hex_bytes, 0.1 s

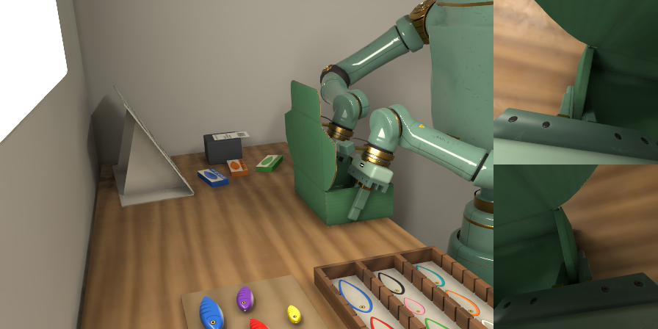R 156 441 1300, -43 90 -8, -19 0 98, 10. L 200 443 1075, -42 90 -8, -19 0 98, 10. Base. Camera 466, -2 28 96, 100 7 0

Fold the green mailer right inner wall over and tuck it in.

87181F852800800800EC586E81D8488088017F8EB7800800800
